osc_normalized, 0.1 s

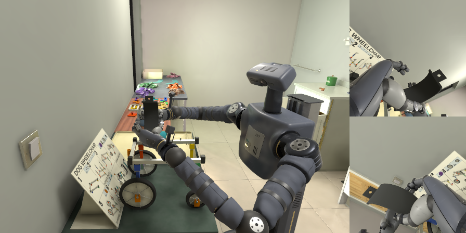R 550 -170 1161, 27 95 16, 96 -27 0, 59, tips 15 10 124, 24 85 126, 6 84 125, -10 43 56, -22 42 51. L 573 -68 1175, -23 -95 22, -97 24 1, 81, tips 15 1 124, 24 -95 125, 6 -95 125, -10 -40 66, -21 -39 60. Base. Camera 697 804 1523, -24 -91 -35, -97 25 1

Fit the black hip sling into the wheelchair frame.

[-0.003, 0.008, -0.001, 0.007, -0.005, -0.002, 0.07, 0.000, 0.000, 0.000, 0.000, 0.000, 0.000, 0.000, 0.000, 0.000, 0.000, 0.000, 0.000, 0.000, 0.000, 0.000, -0.019, -0.072, 0.015, 0.000, 0.000, 0.000, -0.68, 0.000, 0.000, 0.000, 0.000, 0.000, 0.000, 0.000, 0.000, 0.000, 0.000, 0.000, 0.000, 0.000, 0.000, 0.000, 0.000, 0.000, 0.000]
